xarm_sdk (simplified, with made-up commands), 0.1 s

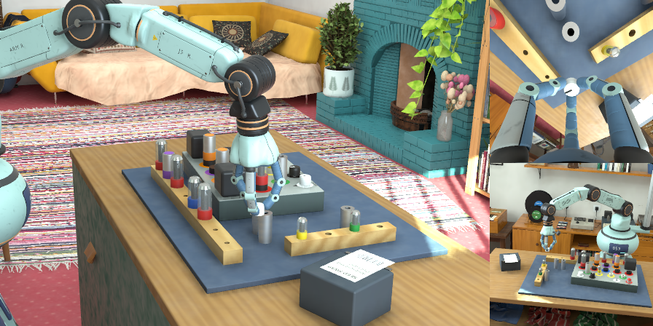R 477 -495 125, 9 4 -100, 43 -90 1, 22, tips 0 -18 146, 16 9 146, -18 10 146. Base. Camera -61 -1744 646, 36 88 -31, 93 -37 1
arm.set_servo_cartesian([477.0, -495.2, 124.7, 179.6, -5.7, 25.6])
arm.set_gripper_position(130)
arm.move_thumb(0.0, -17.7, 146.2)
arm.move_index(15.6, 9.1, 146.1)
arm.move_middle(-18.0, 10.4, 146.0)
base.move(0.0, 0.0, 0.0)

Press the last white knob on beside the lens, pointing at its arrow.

arm.set_servo_cartesian([488.6, -473.9, 167.8, 179.6, -5.7, 26.0])
arm.set_gripper_position(40)
arm.move_thumb(0.0, -10.8, 143.9)
arm.move_index(6.7, 4.0, 142.0)
arm.move_middle(-10.0, 6.0, 142.6)
base.move(-0.1, -0.1, 0.0)
